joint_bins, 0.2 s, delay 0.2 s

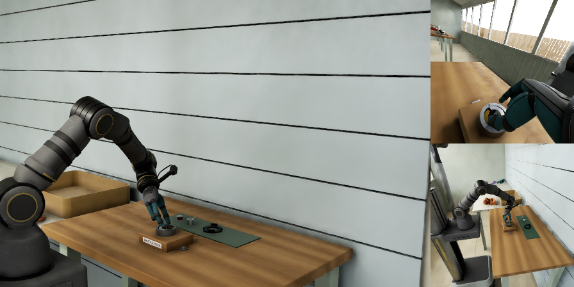R joints 15 39 32 95 128 -100 13, 434 -81 61, 15 -51 -85, -87 -48 13, 20, tips 13 16 104, 12 61 105, 5 36 61. Torso joints 540. Base. Camera -426 -1062 488, 73 67 -16, 68 -74 0

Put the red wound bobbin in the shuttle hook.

132 117 140 141 109 139 114 58 128 128 128 128 128 128 128 128 128 128 128 128 128
